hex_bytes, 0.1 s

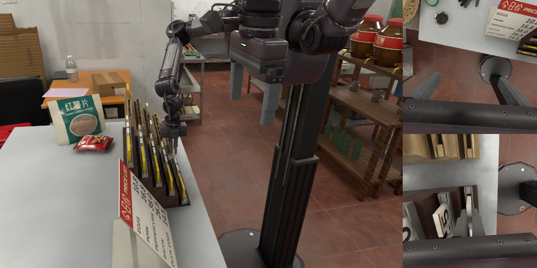R -99 656 1119, 0 100 0, 97 0 23, 7. L 94 196 503, 0 100 0, -34 0 94, 110. Base. Camera 743, 2 46 89, 100 -3 0

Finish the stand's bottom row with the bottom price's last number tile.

8037FB819800800800FFF800800800800800800000800800800
